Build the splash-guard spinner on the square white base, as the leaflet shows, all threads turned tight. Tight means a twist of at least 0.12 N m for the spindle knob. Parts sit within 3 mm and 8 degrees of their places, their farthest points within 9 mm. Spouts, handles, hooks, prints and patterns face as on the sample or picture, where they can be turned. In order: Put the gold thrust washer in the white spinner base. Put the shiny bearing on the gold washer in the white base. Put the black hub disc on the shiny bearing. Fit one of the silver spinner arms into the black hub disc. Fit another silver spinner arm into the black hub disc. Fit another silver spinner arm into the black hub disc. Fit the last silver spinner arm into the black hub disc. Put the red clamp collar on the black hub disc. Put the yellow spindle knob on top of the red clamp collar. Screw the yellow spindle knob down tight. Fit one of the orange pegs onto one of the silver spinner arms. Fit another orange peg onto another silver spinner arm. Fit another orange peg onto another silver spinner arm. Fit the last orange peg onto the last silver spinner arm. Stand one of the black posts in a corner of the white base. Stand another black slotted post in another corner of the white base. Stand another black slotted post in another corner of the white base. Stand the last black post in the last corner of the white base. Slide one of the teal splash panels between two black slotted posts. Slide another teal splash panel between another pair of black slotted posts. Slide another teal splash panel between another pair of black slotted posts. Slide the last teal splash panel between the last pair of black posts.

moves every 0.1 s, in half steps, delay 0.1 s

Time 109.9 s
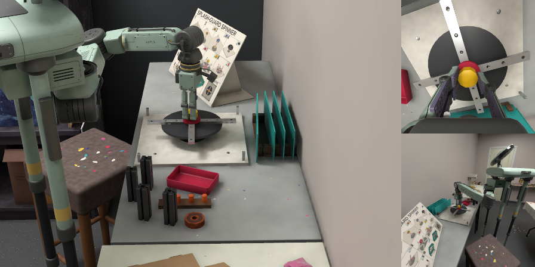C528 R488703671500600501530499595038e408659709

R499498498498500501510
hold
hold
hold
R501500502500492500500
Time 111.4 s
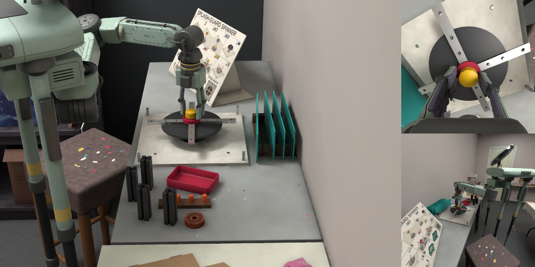C528 R488703671500600500402500521048e405643705

R500500500500386500500e497490497
R500500500500384500500e499490496
R500500500500384500500e500502500
R500500500500384500500e501504502
R500500500500386500500e503510503
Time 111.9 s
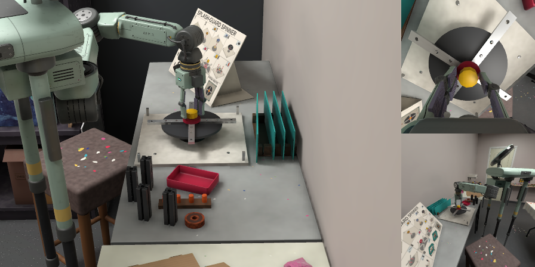C528 R488702671500600500425500434048e404641704

R500500500500382500500
R500500500500386500500e501506502
R500500500500386500500
R499500498500384500500e502500499
R500500500500382500500e501496498
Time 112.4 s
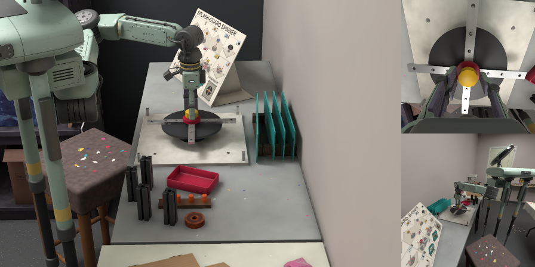C528 R488703671500600500528500404048e404641704

R500500500500384500500e502506501
R501500502500382500500e501504502
R500500500500382500500
R500500500500386500500e500500500
R500500500500384500500
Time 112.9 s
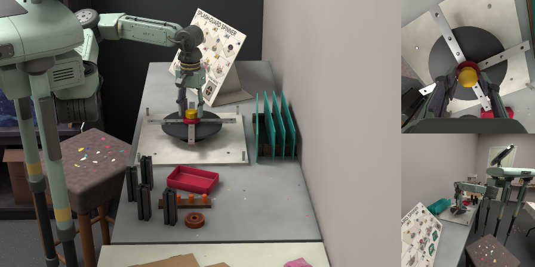C528 R488703671500600500594500465048e404641704

R500500500500386500500e502508501
R500500500500386500500
R499500498500390500500
R500500500500430500500
R500500500500472500500
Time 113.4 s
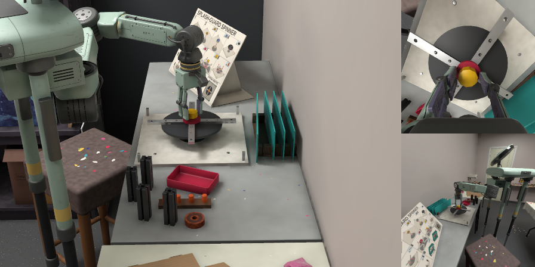C528 R488703671500600500578500562048e404639704

hold
R500500500500500500478
hold
hold
hold
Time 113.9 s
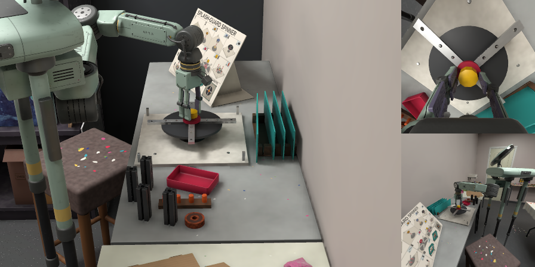C528 R488703671500600500570500571043e404638703

hold
hold
hold
hold
R500500500500508500500
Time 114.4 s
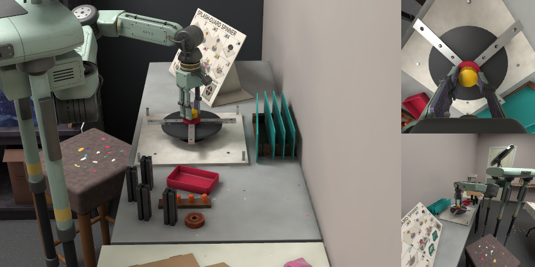C528 R488703671500600500570500571038e404638703

R500500500500546500500
R500500500500588500500
R500500500500610500500e508542514
R500500500500614500500
R500500500500618500500
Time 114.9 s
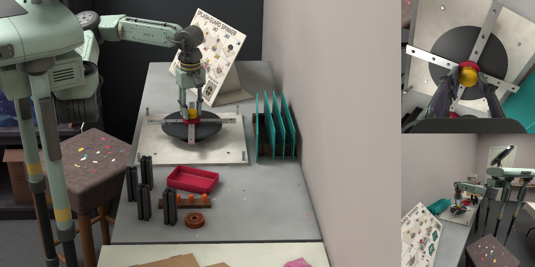C528 R488703671500600500596500528037e405644705

R500500500500618500500e509542510
R500500500500616500500
R501500502500618500500e508534506
R502500501500618500500
R502500499500614500500e500498500
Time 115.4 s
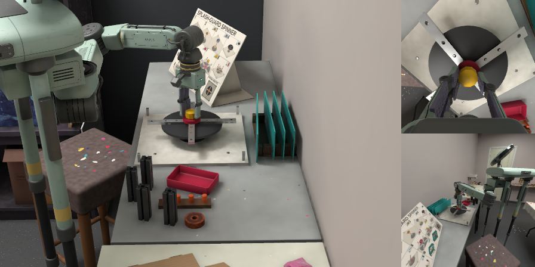C528 R488703671500600500572500431037e407655708

R502498499500614500500e498490499
R502498499500618500500e502506501
R502498499498618501500e500498500
R502498499498616501500e499490498
R502498499500616500500e502500499
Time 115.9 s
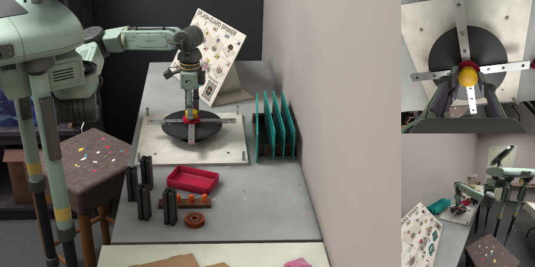C528 R488703671500600500478500403037e407656708

R502498499498618501500e500496500
R502498499498618501500e504498499
R501498498500616500500e502506501
R501498498498614501500e502498499
R501498498498618501500e504498499
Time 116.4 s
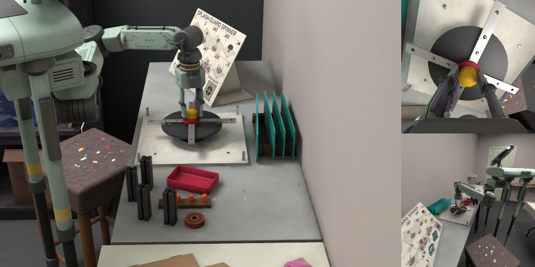C528 R488703671500600500405500469037e407657708

R501498498500616500500e501490498
R501498498500616500500e501490498
R501498498500616500500
R499498498500616500500e504500499
R499498498501616502500e502492499
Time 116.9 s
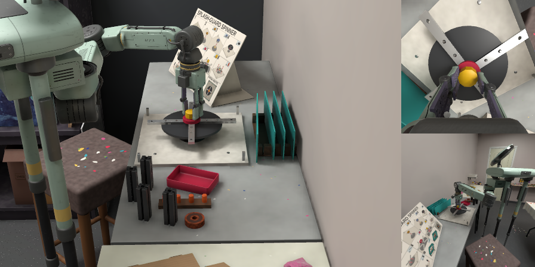C528 R488703671500600500432500574037e407657708

R499498498500616500500e506500498
R499498498500614500500
R499498498501608502500e513524503
R499498498500572500500
R499498498500528500500
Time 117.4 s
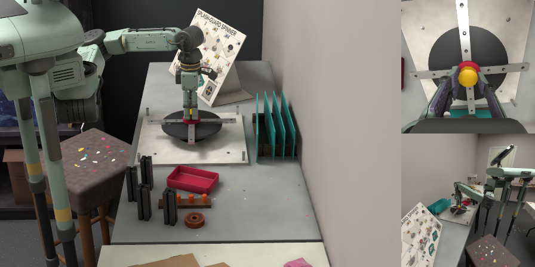C528 R489703671500600500524500597037e409661709

hold
hold
R500498500500498500511
hold
hold
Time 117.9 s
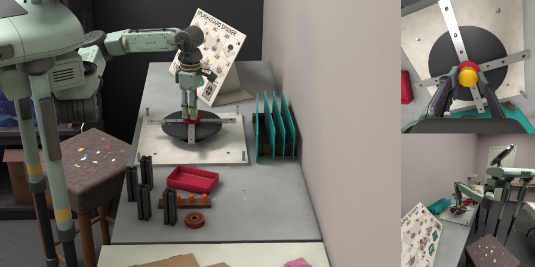C528 R489703671500600500529500596039e409661709

hold
R500500500500492500500
R500500500500454500500
R500500500500414500500e493470496
R500500500500388500500
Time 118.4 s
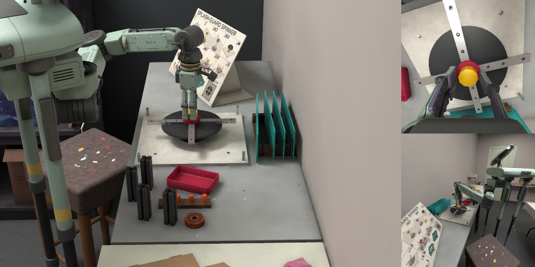C528 R489703671500600500517500598048e409660709

R498498501500382500500e488464495
R498500501500382500500
R500500500500386500500e492462492
R500500500500384500500
R500500500500384500500e491456488
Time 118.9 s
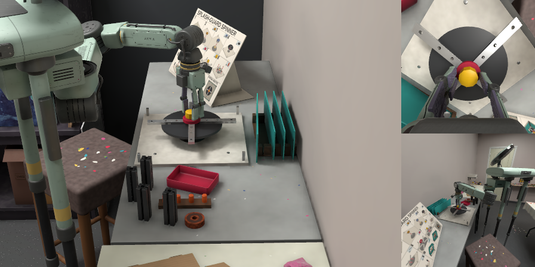C528 R488703671500600500426500567048e406651707

R500500500500384500500
R500500500500384500500e492454486
R500498500500384500500e496476493
R500498500500384500500e499488496
R500500500500384500500e501510504
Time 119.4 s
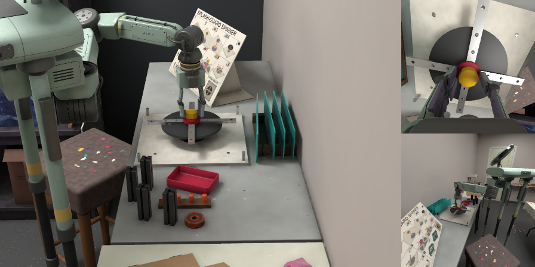C528 R488702671500600500408500460048e405641704

R500502500500384500500
R500502500500386500500e499496498
R500500500500382500500e500502500
R500500500500384500500
R500500500500384500500e501504502
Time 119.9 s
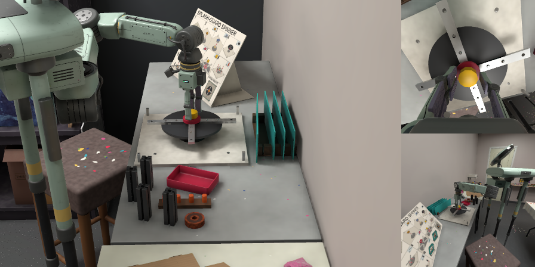C528 R488703671500600500477500403048e405641704

R500498500500386500500
R500500500500384500500e503510503
R500500500500382500500
R500500500500386500500e501506502
R500500500500386500500e500500500
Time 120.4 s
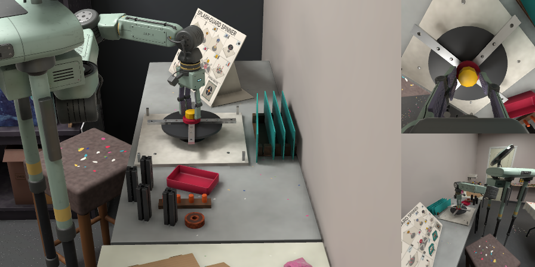C528 R488703671500600500579500439048e405641704

R500500500500384500500e499496498
R500500500500384500500e500500500
R500500500500386500500
R500500500500382500500
R500500500500390500500
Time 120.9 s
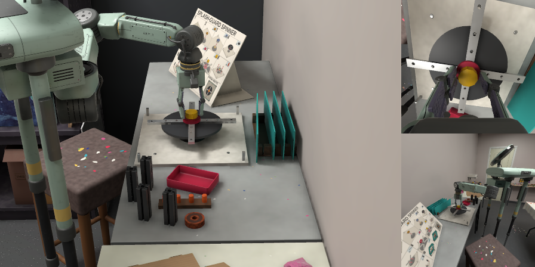C528 R488703671500600500597500526048e404641704

R500500500500432500500
R500500500500472500500
R500500500500494500500
R500500500500500500478
hold
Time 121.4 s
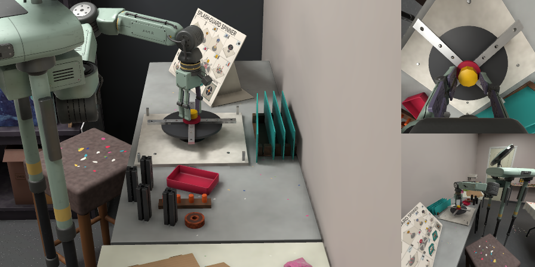C528 R488703671500600500570500571048e404636702

R500500500
hold
hold
hold
hold
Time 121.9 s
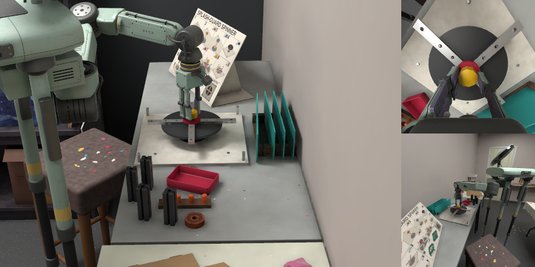C528 R488703671500600500570500571038e404636702

hold
R500500500500508500500
R500500500500546500500e501510504
R500500500500588500500
R500500500500610500500
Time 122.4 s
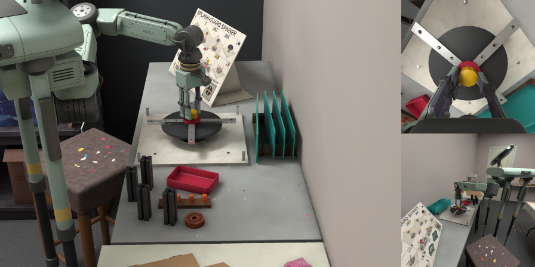C528 R488703671500600500579500562038e404637703

R500500500500614500500e506548517
R500500500500618500500
R500500500500618500500e507538511
R500500500500614500500
R500500500500614500500
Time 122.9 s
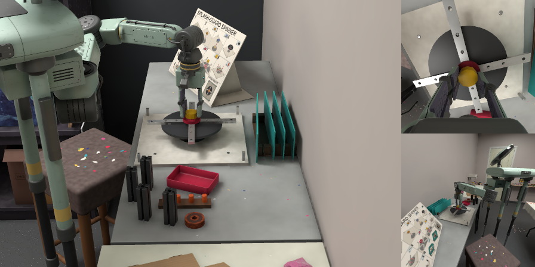C528 R488703671500600500594500465038e406648706

R500498500500616500500e510538508
R500498500500618500500
R502498499500616500500e504506501
R502498499500614500500e499490498
R502498499500616500500
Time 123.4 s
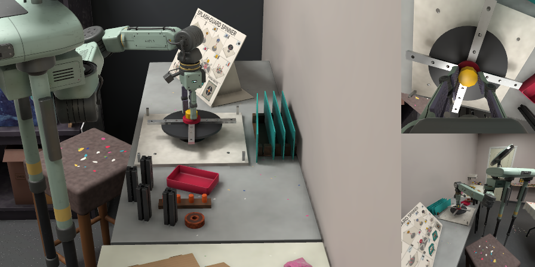C528 R488703671500600500509500400038e407656708

R502498499500618500500e504500499
R502498499500614500500e499488498
R502498499500616500500e504498499
R502498499500614500500e501490498
R502498499498618501500e500496500
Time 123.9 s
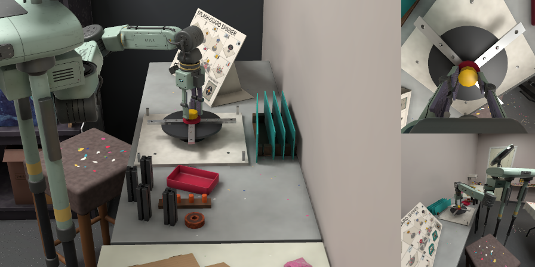C528 R488703671500600500426500433038e407656708

R501498498498618501500e504508501
R501498498500616500500e502498499
R501498498500614500500e498496501
R501498498500614500500e504498499
R501498498498616501500e499490498
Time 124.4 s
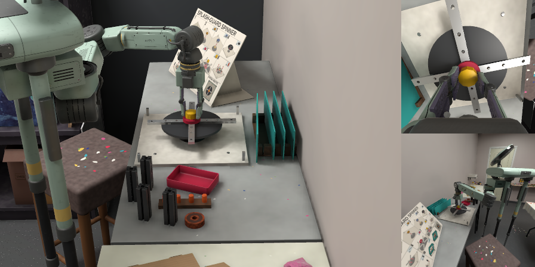C528 R488703671500600500409500541038e407656708

R501498498498616501500e500498500
R499498498500618500500e502508501
R499498498500616500500e498498501
R499498498498614501500e500498500
R499498498498610501500
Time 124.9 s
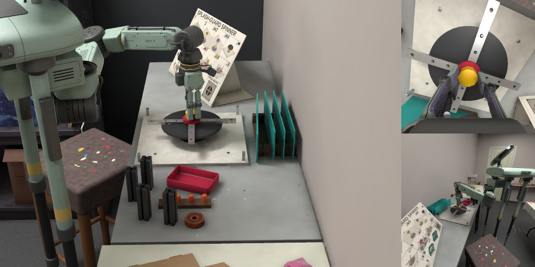C528 R488703671500600500477500597038e408656708

R499498498500572500500
R499498498500530500500
hold
hold
R499498498498500501510
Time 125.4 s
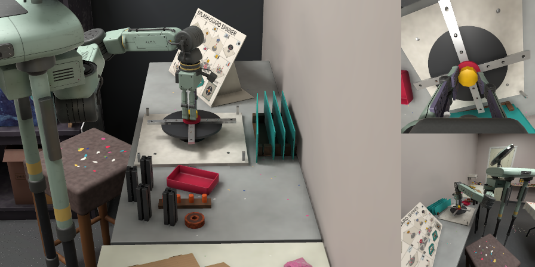C528 R488703671500600500529500596038e408659709

hold
R500498500
hold
R501500502500492500500
R500500500502454499500e495480497
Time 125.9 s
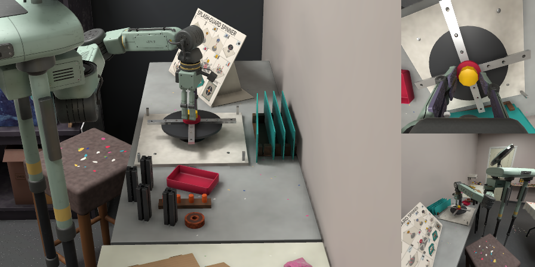C528 R488703671500600500529500596048e408659709

R500500500502412499500e492464494
R500500500500388500500
R498500501498384501500e490464492
R500500500500382500500
R500498500500386500500e491458490
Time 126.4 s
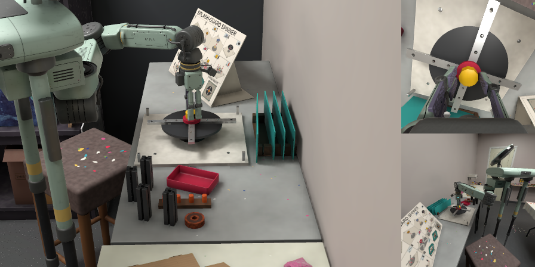C528 R488703671500600500450500586048e406650707

R500500500500386500500
R500500500500384500500e493456487
R500500500500384500500
R500498500500386500500e497484495
R500500500500386500500
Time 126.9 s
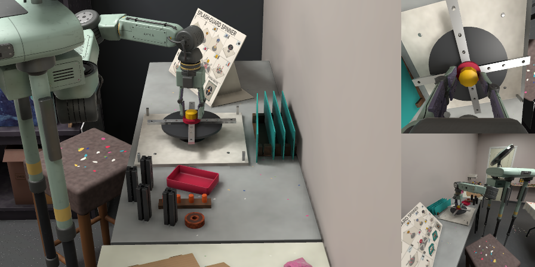C528 R488703671500600500401500511048e405642705

R500500500500392500500e499496498
R500500500500430500500
hold
hold
R500500500500500500478
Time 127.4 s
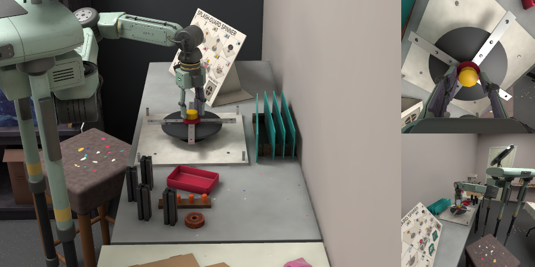C528 R488703671500600500418500443048e404641704

hold
hold
hold
hold
hold
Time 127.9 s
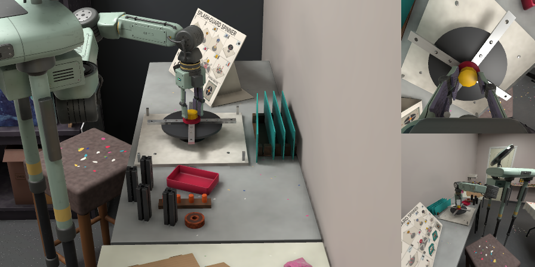C528 R488703671500600500418500443039e404641704

hold
hold
R500500500500508500500
R500500500500546500500
R500500500500588500500e507538513
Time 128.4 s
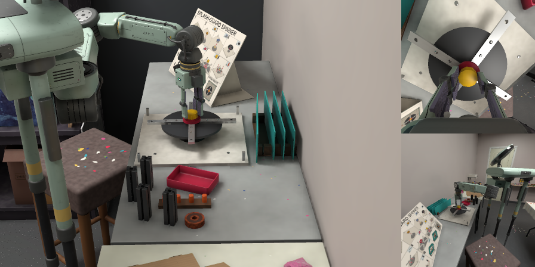C528 R488703671500600500417499444038e405641704

R500500500500612500500e507540513
R500500500500616500500
R502500501499616498500e506538509
R502500499499616498500
R502500499500614500500e508536508
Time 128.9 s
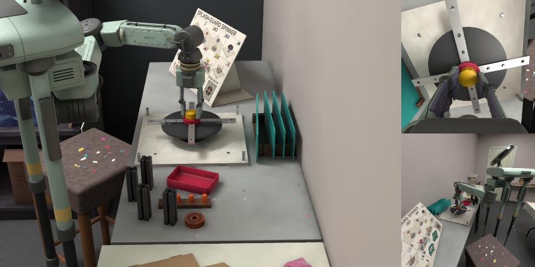C528 R488703671499600500405500532038e406651707

R502500499500614500500e510532506
R502500499498616499500e500504500
R502500499498618501500e498498501
R502500499500616500500e503514503
R502500499498608499500e505526503
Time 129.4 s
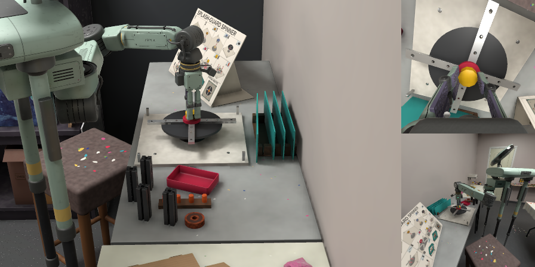C528 R488703671499600501488499599038e408657708

R502500499498570499500
R501500498498528501500
R501500498498506501500
hold
hold
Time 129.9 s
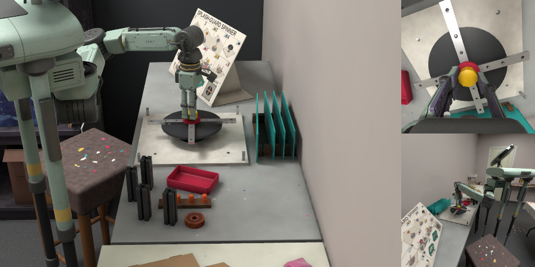C528 R488703671500600501529499596038e408659709

R501500498498500501510
hold
hold
hold
R500500500499494498500
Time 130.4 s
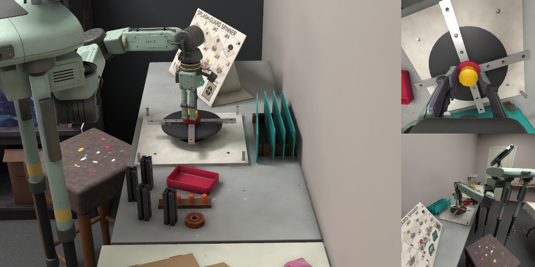C528 R488703671499600500530500596048e409659709

R500500500500466500500
R500498500500436500500
R500498500500422500500e491478498
R500500500500418500500
R500502500500420500500e493472496
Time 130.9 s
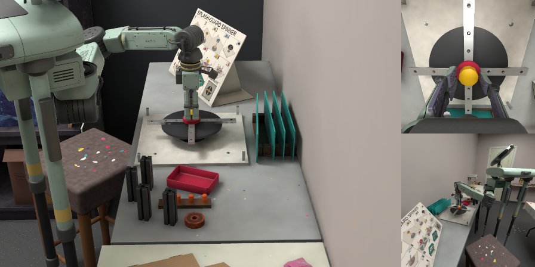C528 R488702671500600500492500600048e408657708

R500500500500424500500
R498498501500452500500
R500500500500482500500
hold
R500500500500500500478
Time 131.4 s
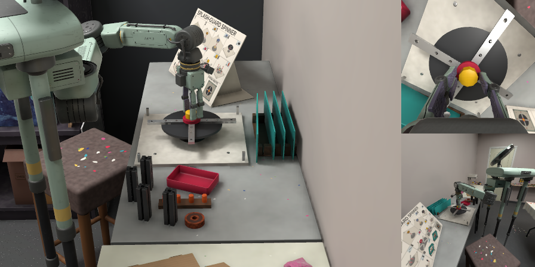C528 R488703671500600500445500584048e407652707

R500500500
hold
hold
hold
hold
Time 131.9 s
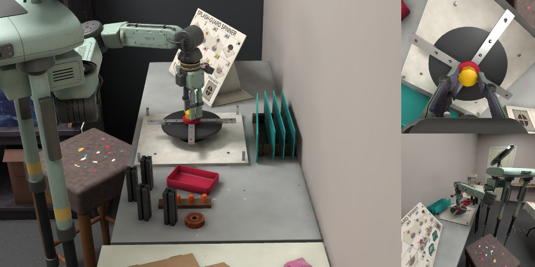C528 R488703671500600500445500583039e407652707

hold
hold
R502500499500506500500
R502500499500532500500e501506502
R502500499499562498500
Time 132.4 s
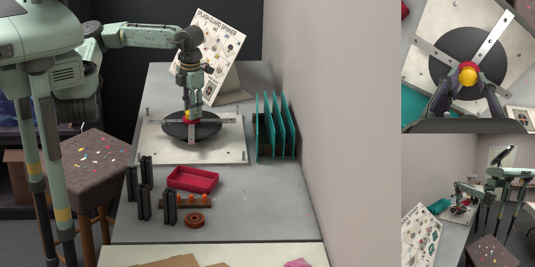C528 R488703671499600500447499585038e407652708

R499500498499582498500e505524503
R499500496498588501500
R495500497496588501500e503526503
R498500499498584501500
R500500500500556500500
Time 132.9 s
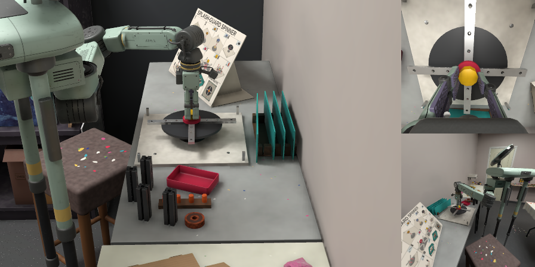C528 R488702671500600500504500600038e408657708

R500500500500526500500
R499500498
hold
R499500498498506501511
hold
